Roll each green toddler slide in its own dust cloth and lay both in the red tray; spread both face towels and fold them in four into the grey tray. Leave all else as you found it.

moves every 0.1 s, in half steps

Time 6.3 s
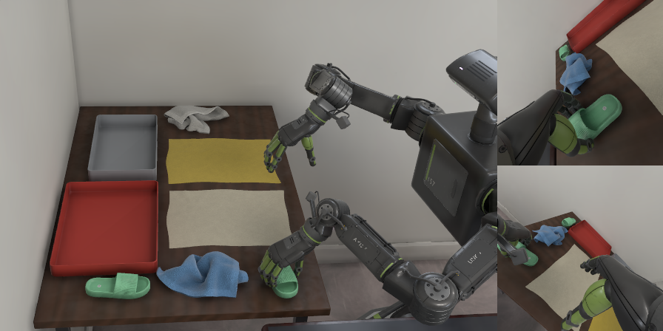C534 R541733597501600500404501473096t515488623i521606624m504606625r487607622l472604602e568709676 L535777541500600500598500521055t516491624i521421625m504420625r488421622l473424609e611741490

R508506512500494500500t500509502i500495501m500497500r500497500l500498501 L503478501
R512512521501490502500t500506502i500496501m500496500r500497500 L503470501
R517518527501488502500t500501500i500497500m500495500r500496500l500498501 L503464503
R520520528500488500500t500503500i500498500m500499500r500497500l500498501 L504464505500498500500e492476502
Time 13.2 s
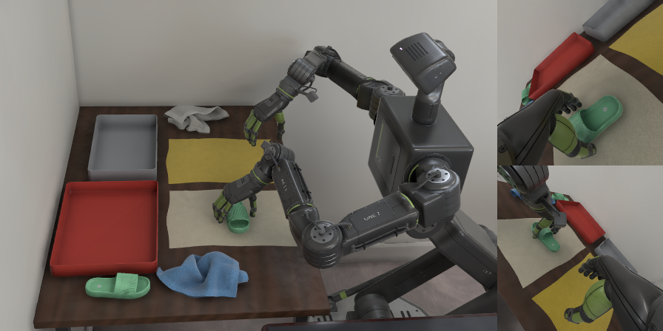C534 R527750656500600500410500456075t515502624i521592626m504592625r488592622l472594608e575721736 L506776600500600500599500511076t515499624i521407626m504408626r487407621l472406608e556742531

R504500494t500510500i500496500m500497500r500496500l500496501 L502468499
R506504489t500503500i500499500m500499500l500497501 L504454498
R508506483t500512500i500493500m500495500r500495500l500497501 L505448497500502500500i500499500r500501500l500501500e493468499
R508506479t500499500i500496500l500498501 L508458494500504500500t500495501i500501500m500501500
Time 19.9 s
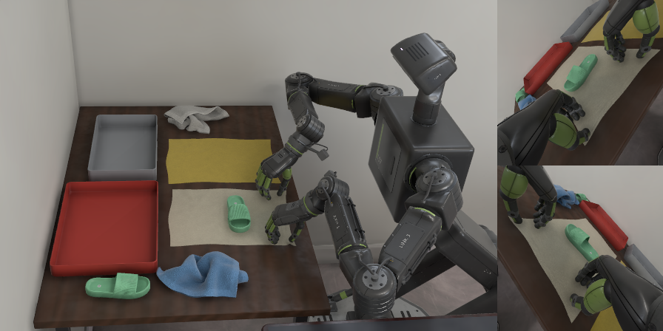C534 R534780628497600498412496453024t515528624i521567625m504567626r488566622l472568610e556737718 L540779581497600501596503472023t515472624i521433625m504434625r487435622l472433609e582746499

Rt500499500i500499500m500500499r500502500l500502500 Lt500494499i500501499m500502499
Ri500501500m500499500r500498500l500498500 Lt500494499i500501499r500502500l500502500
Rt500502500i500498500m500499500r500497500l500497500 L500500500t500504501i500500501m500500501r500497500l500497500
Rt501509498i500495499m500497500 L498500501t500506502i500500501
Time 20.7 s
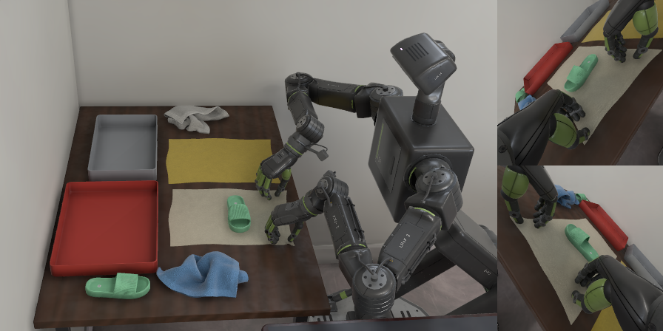C534 R534781628497600498412496453015t515534623i521564625m504565625r488564622l472567610e556738718 L539779581497600501596503472021t515471624i521435626m504435626r487434622l472432609e581746499

Rt501500500i500499500m500498500r500495500l500495500
Rt501507498i500495499m500497499 L502502499t500495499i500504499m500502499r500506500l500506500
Rt500497501i500499500m500499500r500502500l500502500 Lt499500500i500501500m500501500r500498500l500498500
R500500500t500494502
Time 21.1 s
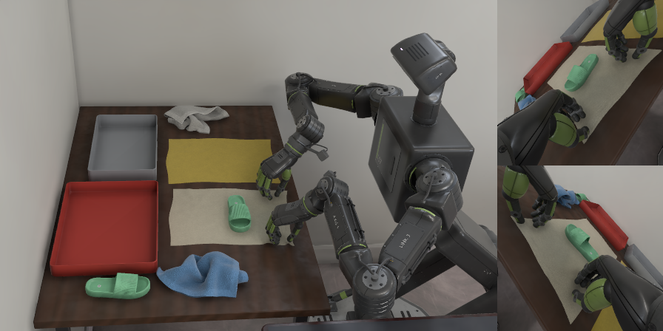C534 R534781628497600499412496453011t516536623i521562624m504563625r488560622l472563610e556738718 L539779581497600501596503472016t515468624i521437625m504437625r487440622l472438609e582746499

Rt499493502 Lt500502500
R500500500t500499500r500496500l500496500 Lt500498500i500502500m500501500r500505500l500505500
Rt500505499i500497500m500498500l500495500 L500502500t500493498i500504499m500502499
Rt501510497i500495499m500497499 Lt501489497i500506498m500503499
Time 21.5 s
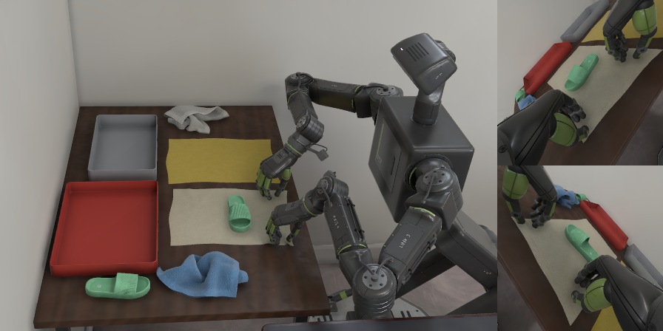C534 R534780628497600499412496453011t515536623i521562625m504562625r488559622l472561610e556738718 L539779581497600501596503473011t515465623i521440625m504438625r487441622l472440609e582746499

R500500500t501511497i500494499m500497499 Lm500503499r500502500l501502500
Rt499494502i500501501m500500501r500503500l500503500 Lt500496499
Rt499490503m500501501 Lt500501500i500500501r500501500
Rt499495501i500501500m499500500r500497500l500496500 Lt500497500i500502500m500501500l500501500
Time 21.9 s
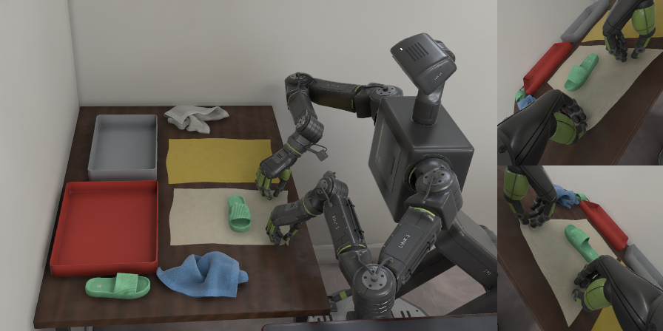C534 R534781628497600498412496453009t515537623i521560625m504561625r488561622l472563610e556738718 L539779581497600501596503472002t516459621i521443624m504441624r487443622l473441609e582746499

R502500499t500495501i500499500m500499500r500499500l500499500 L500498500t500494498i500504499m500502499r500501500
R500500500t500500501i500498500r500495500l501495499 L498498501t501487495i499508497m500504499r500502500l500502500
R500500500t501507498i500495499m500498499 Lm500504499
R499500498t501514495i500492497m500496498 L499498503t502487494i499509497m500504499
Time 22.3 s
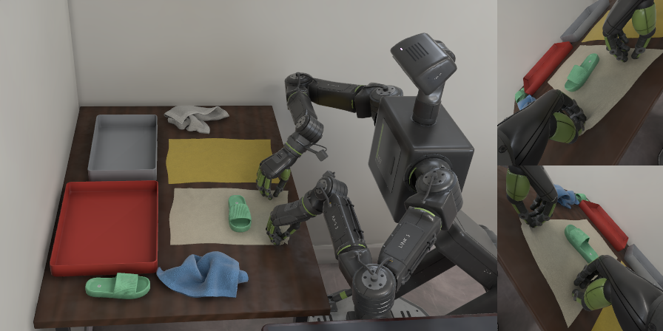C534 R534781628497600499412497453004t516540623i521557625m504559625r488556622l473558609e556738717 L539779581497600501596503472000t515452619i520445624m504444623r487445622l473443609e581746499

Rt502522490i499488495m500493497r500498500l500498500 Lt503488495m500504499r500501500l500501500
R499498498t501514494i500493497m500496498 L498498501t503487494i500511496r500501500l500501500
R499498498t499493504i500500502m500499502r500495500l500497500 L498498501t503487494m500504499r500502500l500502500
R499498498t500492505m500500503r500494500l500496500 Lt503487494i500512495r500502500l500502500
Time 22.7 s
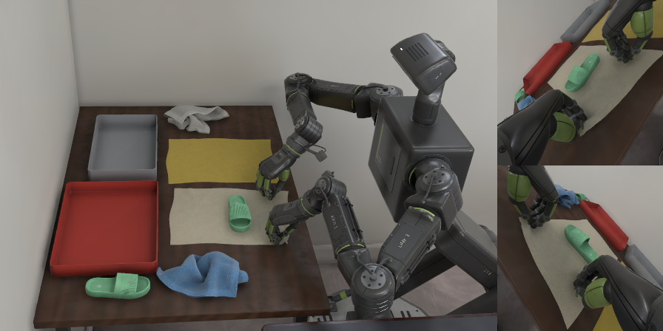C534 R533781627497600499412496453000t515543622i521554625m504555624r488553622l472555609e555738717 L538779581497600501596503472000t515450619i521444624m504446624r487446622l472444609e581746499

Rt500495504i500498501m500498502r500494500l500496500 Lt503487494m500504498r500502500
R500500500t500502501i500496500m500495500r500496499l500496500 L500500500t503487494i499513495m500504498l500501500
Rt500503501i500495500m500495500l500496500 Lr500501500l500501500
Rt500505500i500494499m500495500
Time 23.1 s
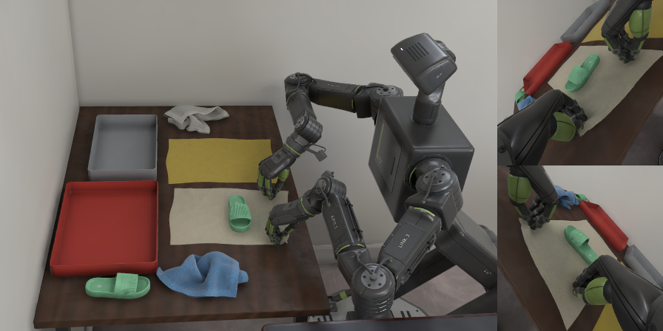C534 R533780627497600498412496453000t514542625i521553626m504551626r488547621l472550609e555738717 L538779581497600501596503472000t515450620i522445624m504446623r487448622l472446609e581746499

Ri500494499m500495500r500499500 Lt503487493
Rt502512496i499491497m500496498 Lm501504499
Rt503523490i498486494m501494496
Rt504531485i498482492m501492495
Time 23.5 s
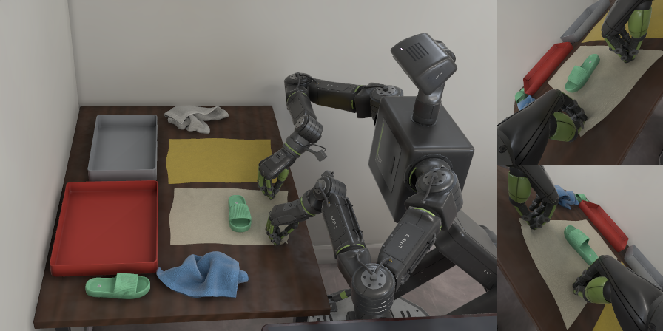C534 R533780627497600498412496453000t514545625i520551626m504549625r488547621l472549609e555738717 L538779581497600501596503472000t515450619i522445624m504447624r487448622l472446609e581746499

Lt503486493i498513495m500505498r500501500l500501500
hold
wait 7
R501496502 L500494500
R500490500 L500490500
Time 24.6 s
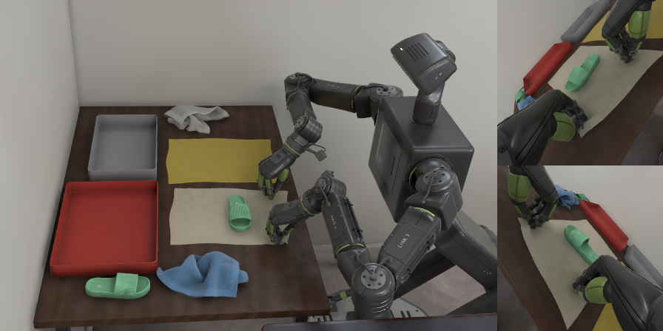C534 R533780627497600499412497453000t514546624i521552626m504549625r488547621l472549609e555737717 L538779581497600501596503472000t514450620i521445625m504447624r487449622l472447609e581746499

R500482500 L498482501i499514494r500501500
R500478500 L500478500
R500476500 L500476500t500507505i499503501m500502502r500504500l500504500
R500476500t501498501i500499500m500501500r500504500l500502500 L500476500t500507505i498503501
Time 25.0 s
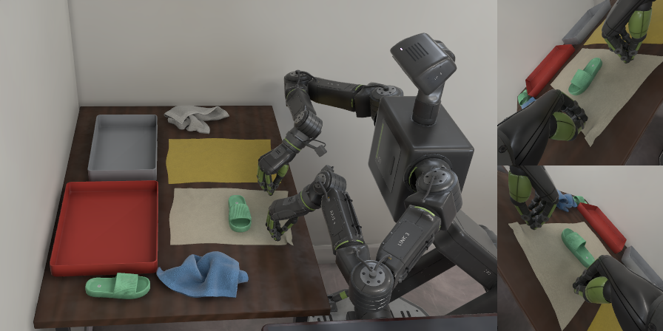C534 R532776627497600498412496453000t514546624i521552626m504549626r488547621l472549609e554735717 L537774581497600501596503472000t515453623i522445626m504448626r487452622l472449610e580744500

R500480500t501498500l500504500 L500480500t501506503m500500501r500499500l500499500
R500484500 L500484500t502491497i499509497m500504498r500497500
Rt501504498i500496498m500499499 Li499509497m500505498
Rt502508497i500494498m500498499 Lt501495499i499505498m500503499
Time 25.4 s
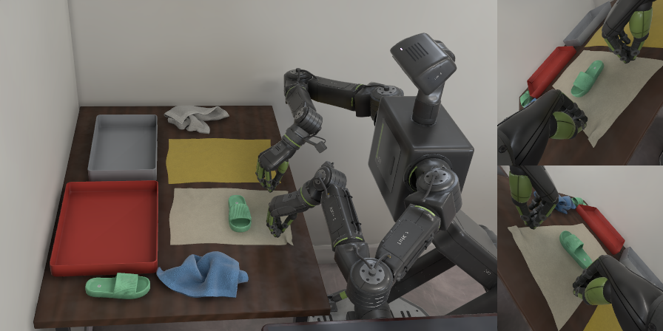C534 R532773627497600498412496453000t514543624i521552626m504550625r488551621l472553609e554734716 L537772581497600501596503472000t514454624i521447626m503449626r487450622l472447610e579742500

Rt501506498i500496498m500499499 Lt501499500i499504499m501501500
Rt501503499i500497499 Lt501500500i500503499
R503496505t501502500i500498499m500501500r500501500l500501500 L503496501500502500500t501501499i500502499m500500499r500499500l500499500
R501492511t501499500i500500499m500503500r500503500l500502500 L503494501500506500500t500502499i500501499m500499499r500498500l500498500
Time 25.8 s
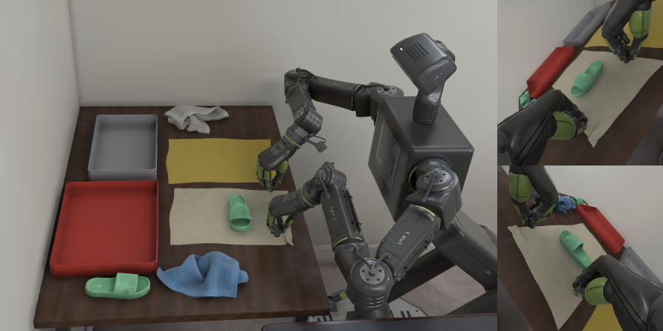C534 R532773628497600499412496453000t514543624i522552626m504550625r488551621l472553609e554734717 L537772581497600501596503472000t514457624i521449626m504449626r487449622l472447610e579742500

R500488520500502500500t500493500i500506500m500507500r500507500l499507500 L503492501500512500500t500507500i500497499m500493500r500493500l501495500
R499484527501502497500t501496500i499502500m500504500r500504500l500503500 L503492501500516500500t501504500i501494500m500496500r500496500l500496500
R500482529501502497500t501492500i499507500m500507500r500507500l500507500 L503492503501516502500t501508500i500490500m500492500r500492500l500492500
R498484529t500496500i500503500m500503500r500503500l501503500 L504492505501516502500t501503500i500494500m500497500r500497500l500496500
